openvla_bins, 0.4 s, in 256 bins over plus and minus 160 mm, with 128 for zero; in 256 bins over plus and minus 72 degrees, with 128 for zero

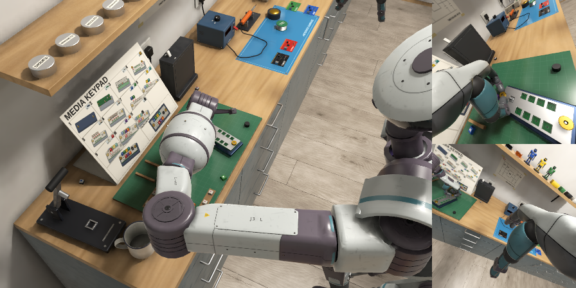R 480 -442 1279, -1 64 77, -86 -40 32, 119, tips 21 -14 152, 30 130 154, 6 130 155. L -42 -64 1431, -1 64 77, 16 76 -63, 4, tips 24 -40 134, 27 -74 136, 9 -54 92. Camera 1097, 1 -64 -77

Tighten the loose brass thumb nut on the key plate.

128 128 128 128 128 128 255 128 128 128 128 128 128 128 128 128 128 127 129 127 153 158 0 129 124 126 128 130 126 128 129 124
